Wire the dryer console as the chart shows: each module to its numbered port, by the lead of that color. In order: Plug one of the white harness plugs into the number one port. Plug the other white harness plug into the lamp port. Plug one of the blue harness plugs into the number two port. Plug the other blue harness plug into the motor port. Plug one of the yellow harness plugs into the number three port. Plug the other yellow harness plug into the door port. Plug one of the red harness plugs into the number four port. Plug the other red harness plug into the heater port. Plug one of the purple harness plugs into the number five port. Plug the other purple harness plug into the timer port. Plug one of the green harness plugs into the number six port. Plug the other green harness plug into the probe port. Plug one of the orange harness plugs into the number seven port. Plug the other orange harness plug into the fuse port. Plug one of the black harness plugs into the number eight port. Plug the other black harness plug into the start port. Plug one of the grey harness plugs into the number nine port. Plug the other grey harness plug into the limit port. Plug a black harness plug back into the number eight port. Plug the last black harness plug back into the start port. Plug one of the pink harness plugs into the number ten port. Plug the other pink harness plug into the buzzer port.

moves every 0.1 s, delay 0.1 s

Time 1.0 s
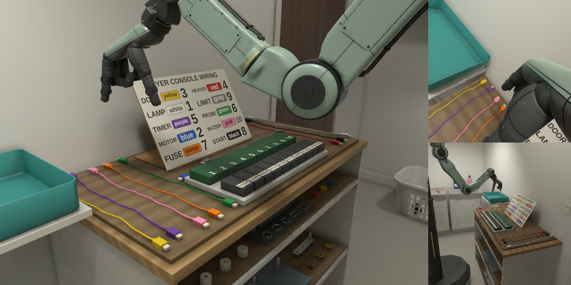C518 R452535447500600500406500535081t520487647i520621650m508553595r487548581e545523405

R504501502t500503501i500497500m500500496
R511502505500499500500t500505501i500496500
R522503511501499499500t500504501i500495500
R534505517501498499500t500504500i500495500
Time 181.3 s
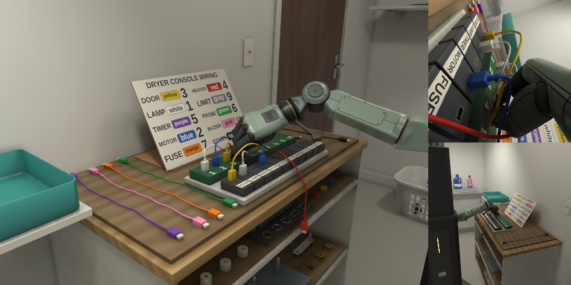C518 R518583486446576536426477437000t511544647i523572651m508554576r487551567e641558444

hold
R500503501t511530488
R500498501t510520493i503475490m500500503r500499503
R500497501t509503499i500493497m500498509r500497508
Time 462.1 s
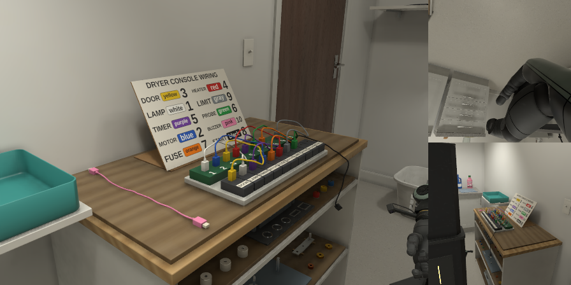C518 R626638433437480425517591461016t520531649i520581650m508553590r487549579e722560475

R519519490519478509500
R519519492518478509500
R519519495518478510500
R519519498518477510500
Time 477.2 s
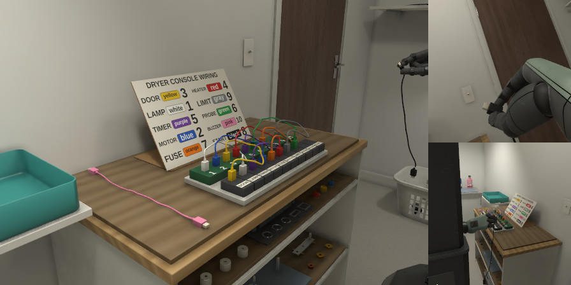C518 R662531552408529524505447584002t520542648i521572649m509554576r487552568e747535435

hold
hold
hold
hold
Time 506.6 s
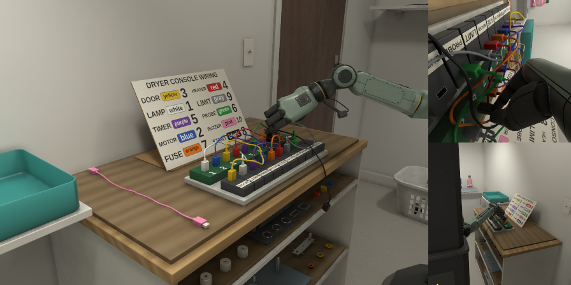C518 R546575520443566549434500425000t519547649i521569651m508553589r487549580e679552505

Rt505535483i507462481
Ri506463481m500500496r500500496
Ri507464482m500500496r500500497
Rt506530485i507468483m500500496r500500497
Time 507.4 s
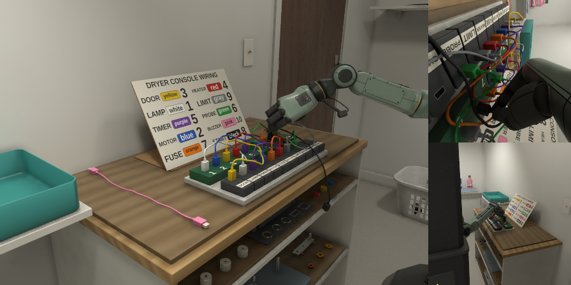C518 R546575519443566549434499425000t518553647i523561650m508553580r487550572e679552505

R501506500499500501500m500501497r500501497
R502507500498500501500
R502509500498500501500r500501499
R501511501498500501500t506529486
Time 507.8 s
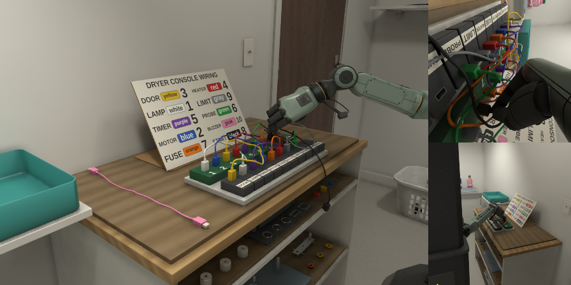C518 R546575519442566548434497425000t517553647i523561650m508554576r487551568e680553505

R501513501497500501500
R501515500497500501500
R501514500
R501513501499500499500
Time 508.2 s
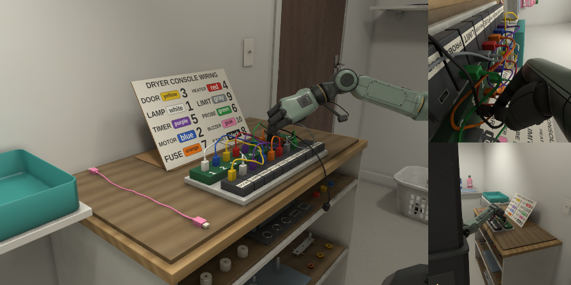C518 R546576519439565546434491425000t514555646i522562650m508554576r487552568e681553505

hold
hold
hold
hold
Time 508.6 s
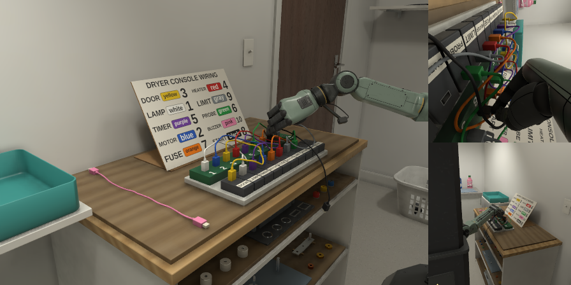C518 R546577519439565545434490425000t513555646i522562650m508554576r487552568e682554505

R501504501t510523489i506470485m500500501r500500501
R500498501t508507497i502487494m500499506r500498505
R500497501t506487502i499508500m500499510r500497508
Rt506480503i498519502m500501509r500499507
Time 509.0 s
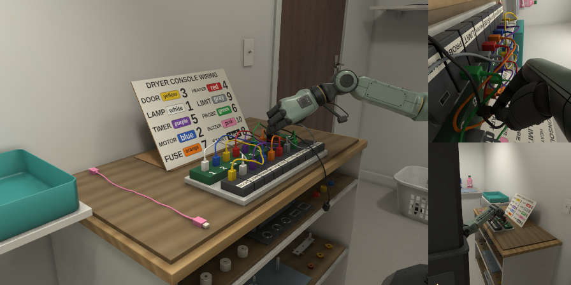C518 R546576519440566545434491425000t514555646i522562650m508553578r487551569e681554505

Rt506478503i498517500m500500507r500499507
R501499499500499500500t503484501i498513499m500499504
R501498499t501489501m500500502r500499503
R503495498500500501500m500500501
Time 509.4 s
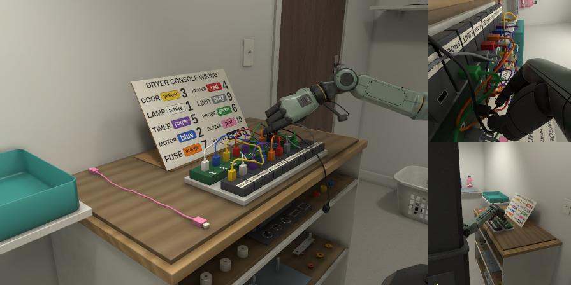C518 R546576519439566545435491425011t521535648i521578650m508553588r487549579e681553505

R507490496500500503500t499494501i500499501
R511483494501500504500t498496501i500497501
R514474491501501506500i500496501
R516468489500503507500t497499500
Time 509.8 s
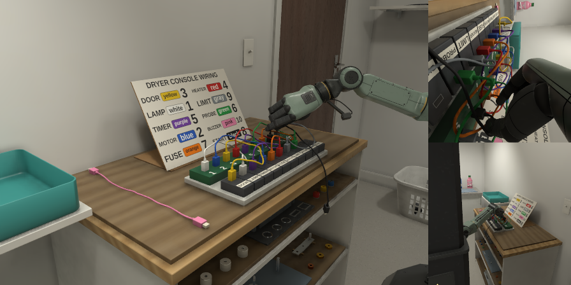C518 R548571517437563545435489425017t522531649i520580650m508553589r487548580e684555504

R518464487499504508500t497499500
R521466484498505507500t499504500
R524479481498506504500t500505500
R528494478497505502500
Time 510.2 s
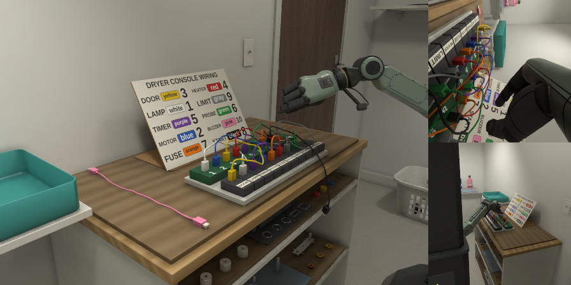C518 R556556512433557548433481429015t519531649i520577651m508553589r487548580e693558501

R533512474497505498500
R538526472496504495500
R540533471497503494500
R540535471497503494500
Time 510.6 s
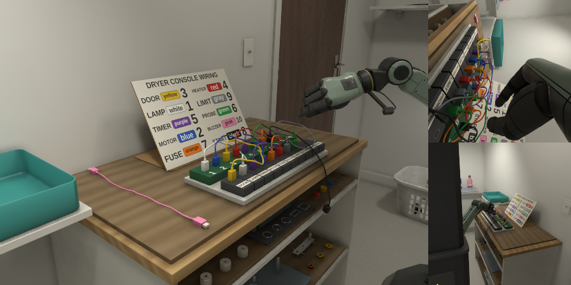C518 R571560501438561549427479435011t519535649i520577651m508553589r487548580e707561498

R539537470498503493500
R538537471499502493500
R533539475499502493500
R526540480500503493500
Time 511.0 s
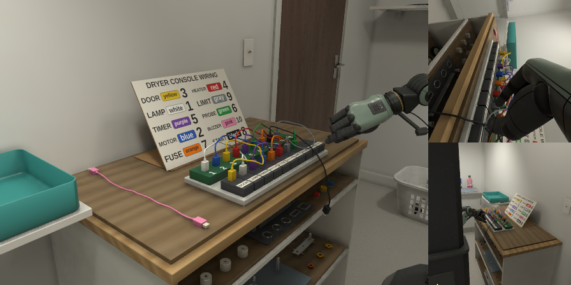C518 R589576488446568550423484439011t519535649i520577651m508553589r487548580e722562499

R517543486501504492500
R508544491502504492500
R502541495502504494500
R500535498502504495500
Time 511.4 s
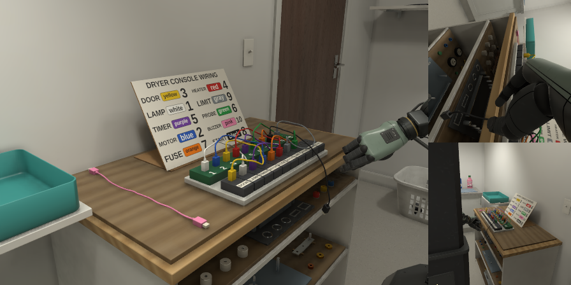C518 R598595481457572554418494443011t519535649i520577651m508553589r487548580e725562500

R501525499501503496500
R501515500501502497500
R500507500
hold
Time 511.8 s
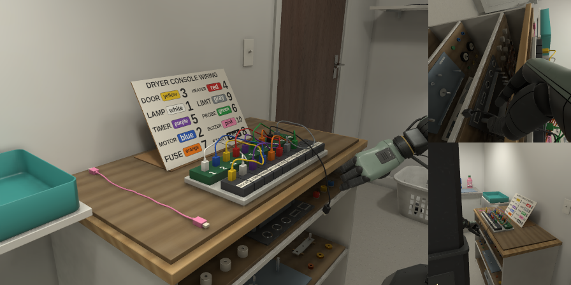C518 R598607481464573558415500447011t519535649i520577651m508553589r487548580e722562499

hold
hold
R500500500501498499500t500498500i500502500
R500501501503495496500t500497500i500503500
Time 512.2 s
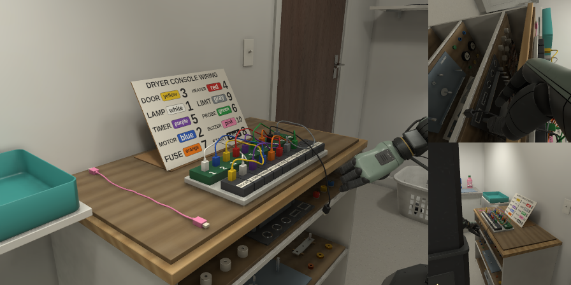C518 R598607481464573558415501447011t519535649i520577651m508553589r487548580e722562499

R501502502506491493500
R502503503509487491500
R503504503510483490500
R503504504510480489500
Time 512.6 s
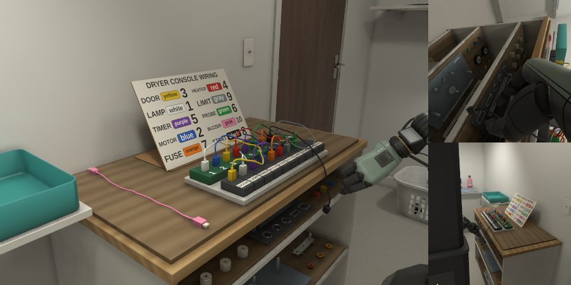C518 R598608482462571560426516435015t519532649i521580651m508553589r487548580e721562499

R503505505510478490500
R503504505509476491500
R504504505508476492500
R503504506507475494500
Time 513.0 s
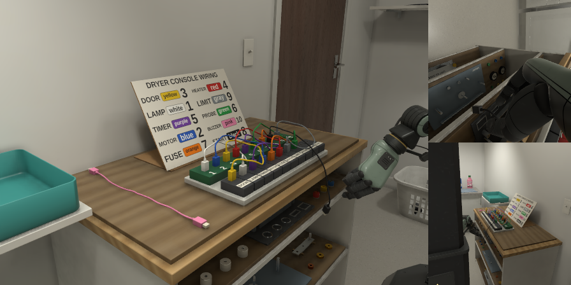C518 R600610484452568555456536418016t519532649i521580651m508553589r487548580e720562498

R503504506506475495500
R504504507505475497500
R504504507504474499500
R504505507503474501500
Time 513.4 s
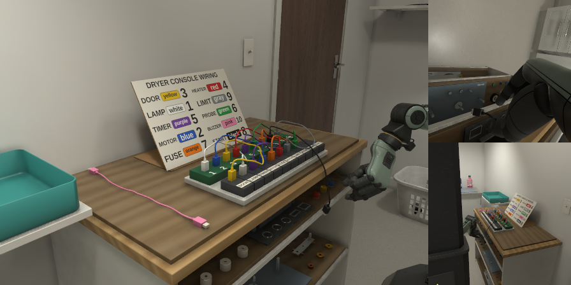C518 R601612486437567539492545411016t519532649i521580651m508553589r487548580e720562499

R503505507502475503500
R503506508501475504500
R501509507501478504500
R497511506500483503500
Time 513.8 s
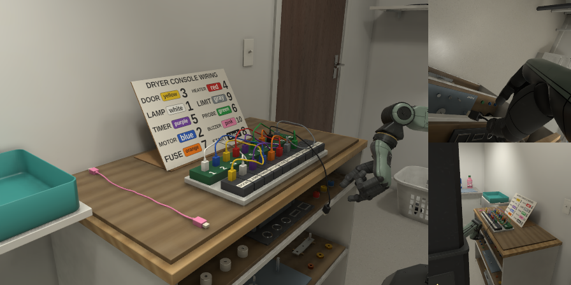C518 R602614488423563513524547415016t519532649i521580651m508553589r487548580e721562499

R493514504499488501500
R491515503499493499500
R492514501500497498500
R494509500
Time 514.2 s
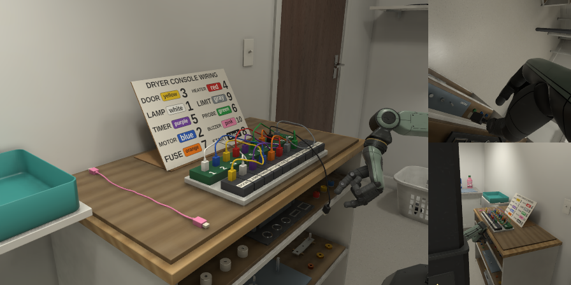C518 R598620489422562500537547419016t519532649i521580651m508553589r487548580e715562499

R497505500500500498500
hold
hold
hold
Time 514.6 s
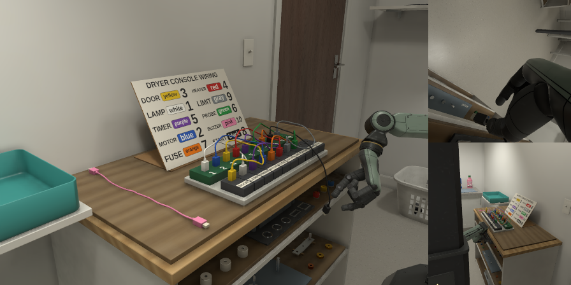C518 R597623489423564500538546420016t519532649i521580651m508553589r487548580e712561500

R496503501501501500500
R492506502
R488508503501501500500
R486509504502501500500
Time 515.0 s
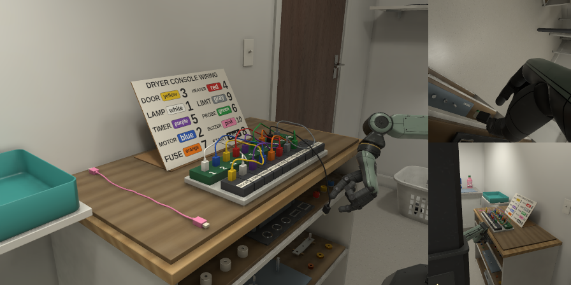C518 R595624489423564501537547420016t519532649i521580651m508553589r487548580e710561500

R487509502
R490508501
R493506500
R495504500
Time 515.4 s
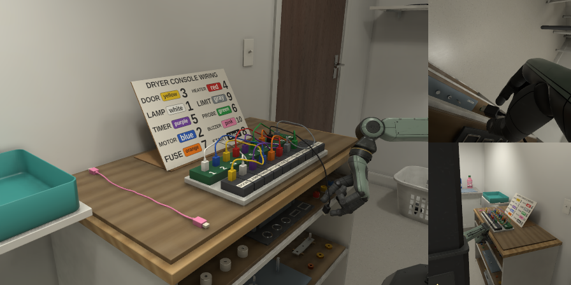C518 R589628491423564503537548420016t519532649i521580651m508553589r487548580e704560501

R497502500
hold
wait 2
Rt500506500i500495500
Rt500507500i500493500
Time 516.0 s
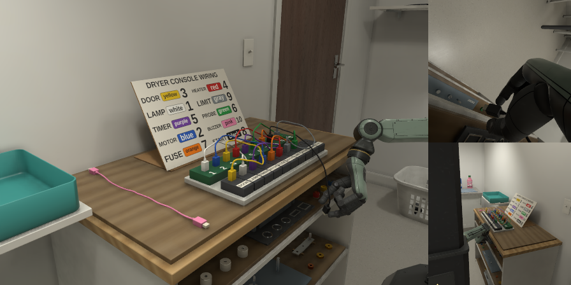C518 R588629491423564503537548420016t519532649i521580651m508553589r487548580e703560501

Rt500507500i501493500
Rt500506500i501493500
Rt500503500
Rt501512496i502487496m500500499r500500499
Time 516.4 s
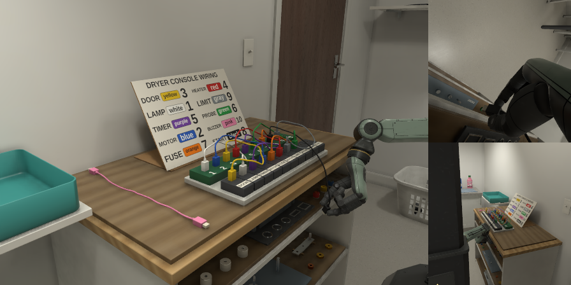C518 R588629491423564503537548420005t519538649i521573651m508553589r487548580e703560501

Rt503525490i504475489m500500496r500500496
Rt504534485i506467484
Rm500500496r500500496
Rt505534486m500500496r500500497
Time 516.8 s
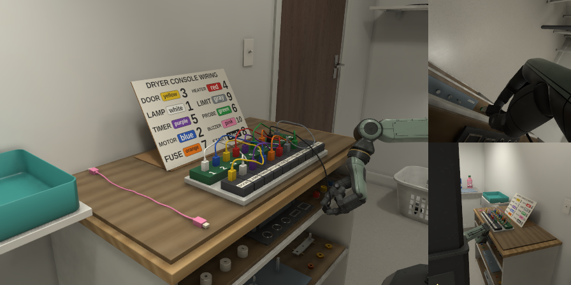C518 R588629491423564503537548420002t519540648i521571650m508553586r487548576e703560501

Rm500500496r500500497
Rt507533486i505467484m500500496r500501497
hold
Rt508533486m500500496r500501497
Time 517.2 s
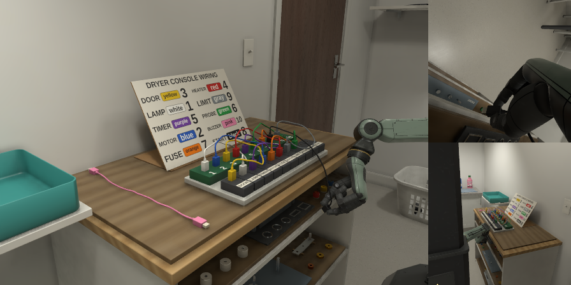C518 R588629491423564503537548420002t517541648i523571650m508553581r487549572e703560501

hold
R502498498m500500497r500501497
R505496496500499501500t509533486m500501498
R510493492500498502500
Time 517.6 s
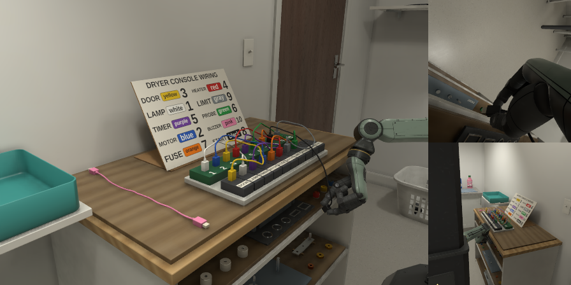C518 R589629490423564503537548420002t517541648i523571650m508553577r487550569e703560501

R515488488500498503500r500502499
R517479487499500504500
R516469489498504506500
R513458494496509507500
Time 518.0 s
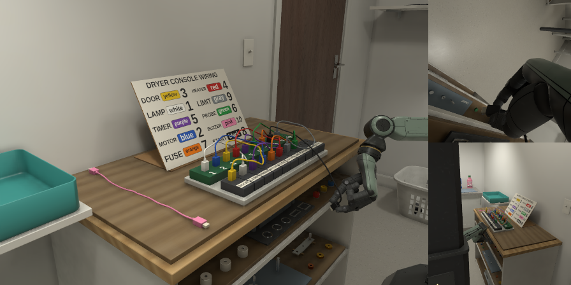C518 R594623486420560501536549421002t518541648i523571650m508554576r487552567e712561499

R509449500495513508500
R504443504493516508500
R502439506491518508500
R501438508489518509500t510533486
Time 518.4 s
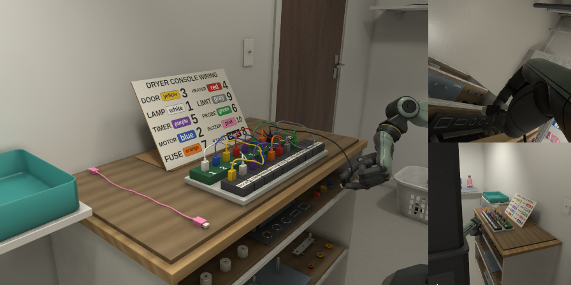C518 R599601485415552512515546412002t518541648i523571650m508554576r487552567e725562498

R499439511488519509500
R494442517487519509500
R489446523487520509500
R483450530486521508500
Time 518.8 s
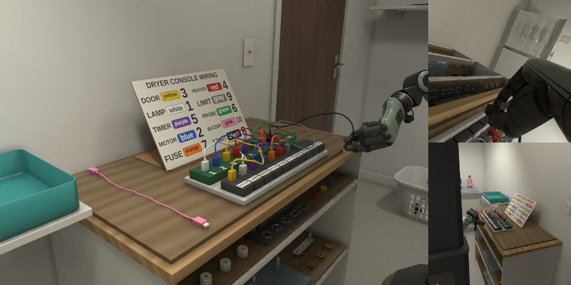C518 R598574491415545528485529406003t521541648i523571650m508554576r487552567e730561498

R479453535485521508500
R477462537485521507500
R477474535484519506500
R478492530484517502500
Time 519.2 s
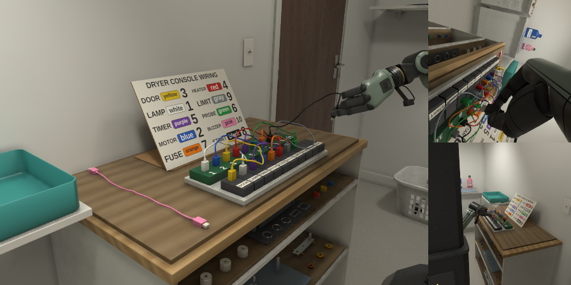C518 R590554506422545543454505412003t522541648i523571650m508554576r487552567e723562498

R480511525484515498500
R482526518486513495500
R484536514488511493500
R487537510491507493500
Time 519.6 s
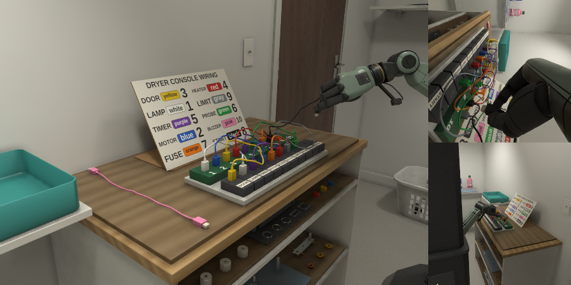C518 R582558518434558548434486426003t522541648i523571650m508554576r487552567e714562500

R490533507494504494500
R494526504497503495500
R497518502499501496500
R499511501499500497500
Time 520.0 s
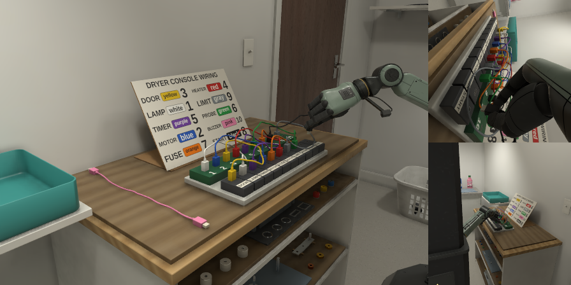C518 R578572521444568546427485433003t522541648i523571650m508554576r487552567e710561501

R500507500
hold
R500501500
hold
